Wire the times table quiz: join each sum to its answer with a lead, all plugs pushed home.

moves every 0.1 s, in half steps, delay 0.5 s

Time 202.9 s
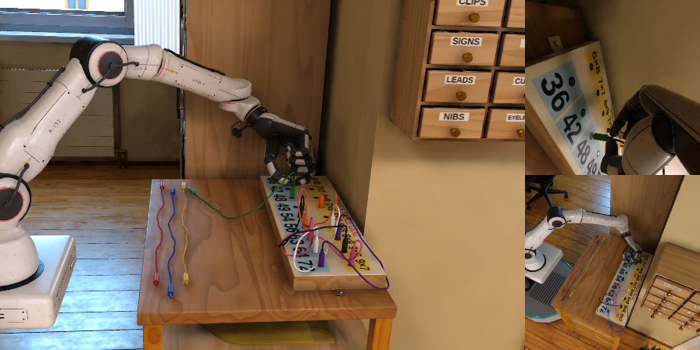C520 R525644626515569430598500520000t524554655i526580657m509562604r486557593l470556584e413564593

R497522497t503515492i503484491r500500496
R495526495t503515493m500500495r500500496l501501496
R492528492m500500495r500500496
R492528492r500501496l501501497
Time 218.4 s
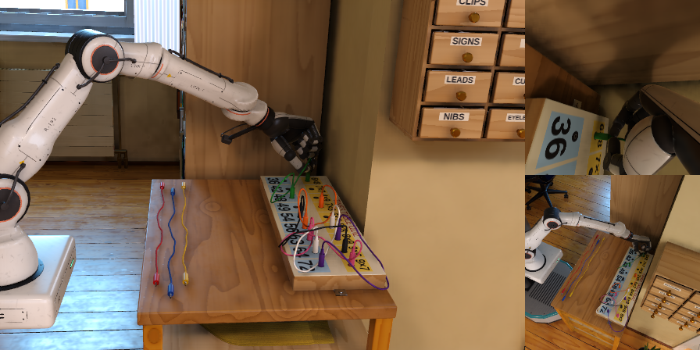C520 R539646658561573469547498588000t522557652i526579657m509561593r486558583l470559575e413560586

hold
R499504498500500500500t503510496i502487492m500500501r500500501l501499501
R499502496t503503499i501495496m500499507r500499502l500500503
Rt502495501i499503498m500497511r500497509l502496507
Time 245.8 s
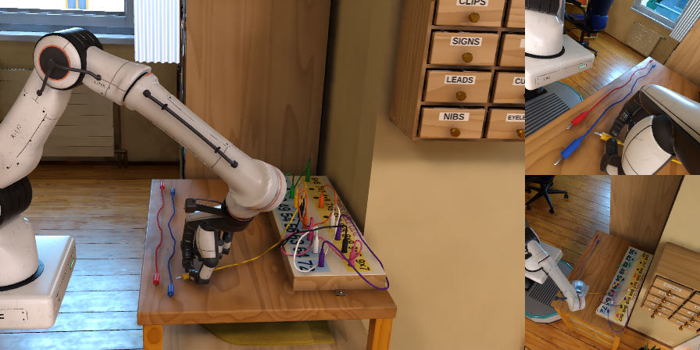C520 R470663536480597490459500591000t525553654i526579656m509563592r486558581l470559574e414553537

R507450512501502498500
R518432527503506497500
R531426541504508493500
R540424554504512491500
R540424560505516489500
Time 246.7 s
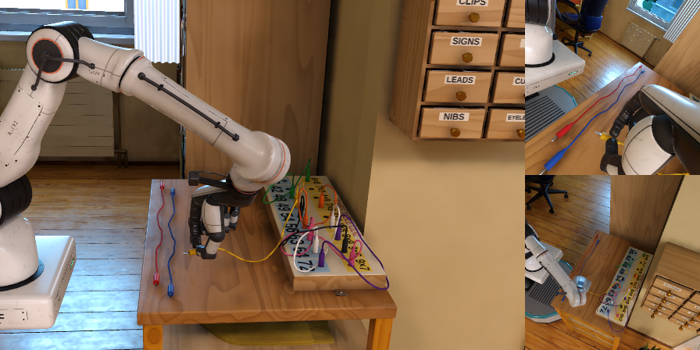C520 R475649542483598493462500592000t525554654i526579656m509564589r485561580l469560572e409550540

R544448569506534469500
R541464564504532470500
R530480551503526474500
R526490542502522476500
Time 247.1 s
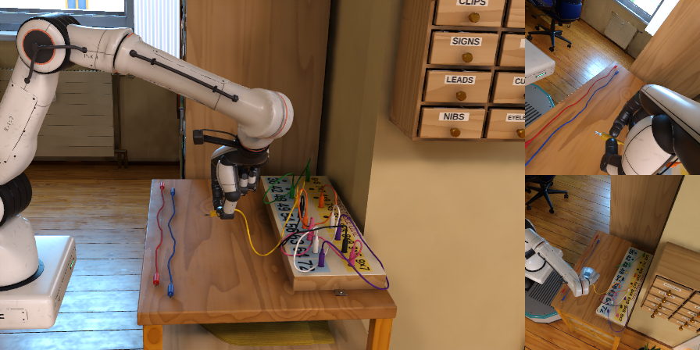C520 R484633556493600497476501597000t525554654i526579656m509564589r485561580l469560572e403547543

R523494537500520477500
R523496537499518479500
R525498540499518479500
R524500541497520481500
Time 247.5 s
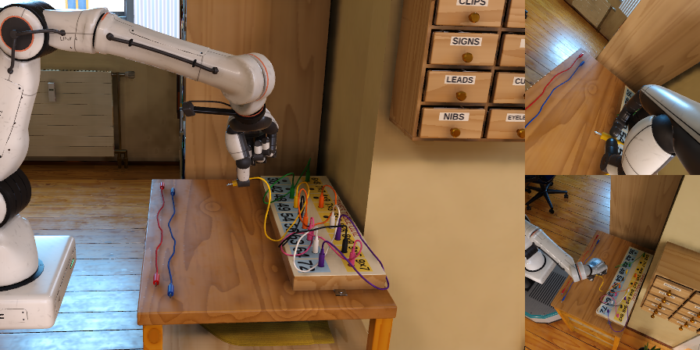C520 R495622570512599499499501600000t525554654i526579656m509564589r485561580l469560572e392542547

R523500539497520481500
R525500540497520479500
R525502540495518480500
R526500542494518482500
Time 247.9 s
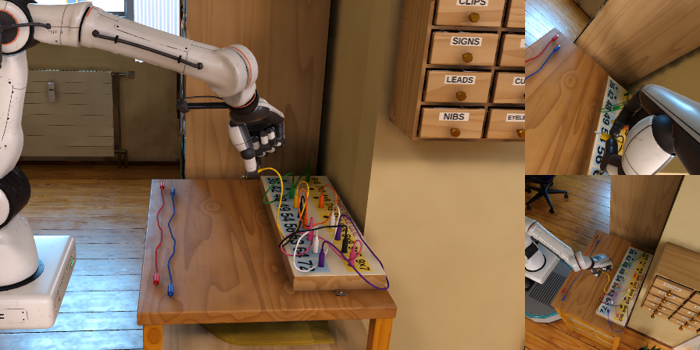C520 R502621579525597495515501599000t525554654i526579656m509564589r485561580l469560572e384540550

R526500542494518482500
R523500539496516483500
R520500534496512484500
R519500530497510489500
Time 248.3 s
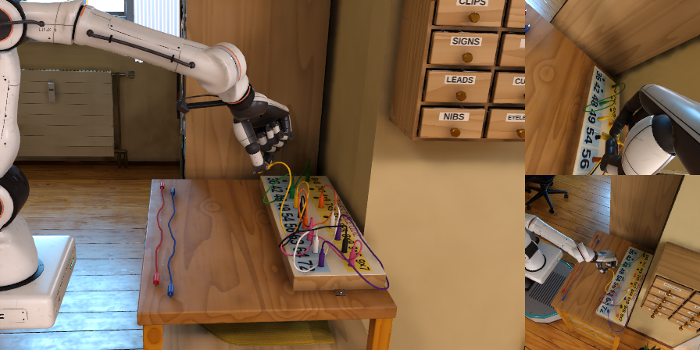C520 R508621588536592488529501596000t525554654i526579657m509564589r485561580l469560572e379539551

R519500530496510491500
R519500530494510490500
R518500527495510488500
R521500532497510489500
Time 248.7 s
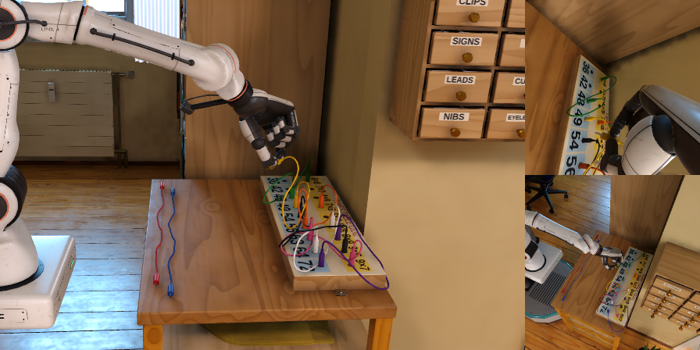C520 R514621596544587479542501591000t525554654i526579657m509564589r485561580l469560572e379539553

R525500540496510491500
R530500543494512490500
R530498543493512488500
R537498555493512488500
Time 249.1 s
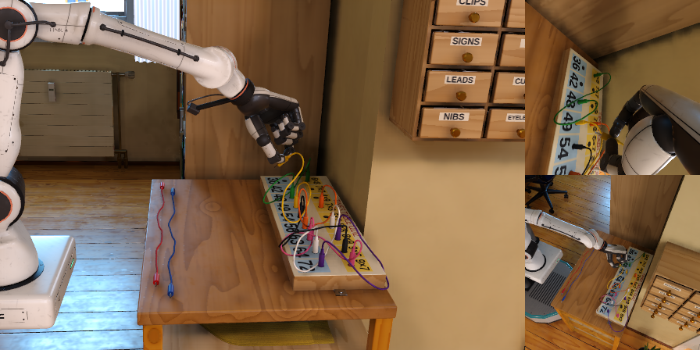C520 R519621603548583472549501587000t525554654i526579656m509564589r485561580l469560572e382540555

R551498573493514488500
R561506584491514487500
R565516585491512487500
R555538574494508490500
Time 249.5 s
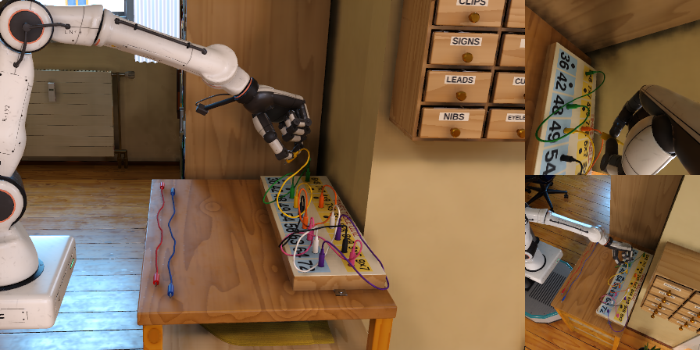C520 R525621611550579465557500582000t525554654i526579656m509564589r485561580l469560572e387541560

R540566554
R525584531
R515590514
R507580506
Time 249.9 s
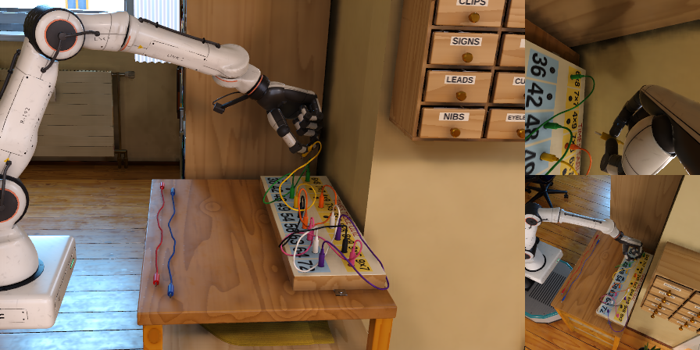C520 R537621628552572454566500575000t525554654i526579656m509564589r485561580l469560572e404550575

R502558501
R499534498
hold
R499500498
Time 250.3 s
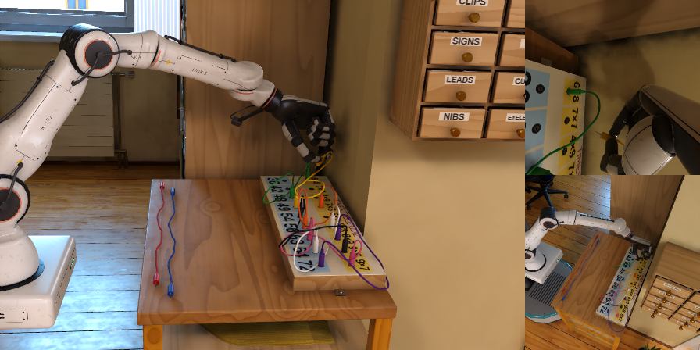C520 R545633638552570451569500573000t525554654i526579656m509564589r485561580l469560572e412558583

hold
hold
hold
R498494499
